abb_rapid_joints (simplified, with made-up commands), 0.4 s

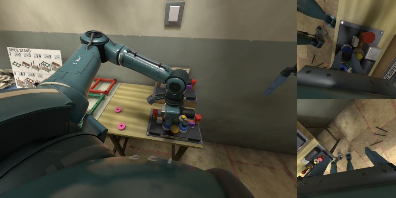R joints 105 31 -88 71 -81 104 -138, 546 -194 263, 0 0 -100, 0 -100 0, 110. L joints 102 40 -107 122 93 -77 -164, 363 126 94, 0 0 -100, 90 44 0, 28. Torso joints 347. Base. Camera 96 48 479, 59 42 -69, 58 -81 0
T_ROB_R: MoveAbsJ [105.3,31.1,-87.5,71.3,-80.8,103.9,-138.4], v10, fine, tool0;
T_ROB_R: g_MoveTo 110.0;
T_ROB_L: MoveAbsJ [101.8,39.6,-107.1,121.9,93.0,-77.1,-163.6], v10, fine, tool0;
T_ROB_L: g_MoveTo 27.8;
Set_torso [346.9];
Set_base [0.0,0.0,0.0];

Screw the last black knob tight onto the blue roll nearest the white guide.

T_ROB_L: MoveAbsJ [102.3,39.6,-107.7,122.0,93.1,-76.5,-116.3], v10, fine, tool0;
T_ROB_L: g_MoveTo 42.8;
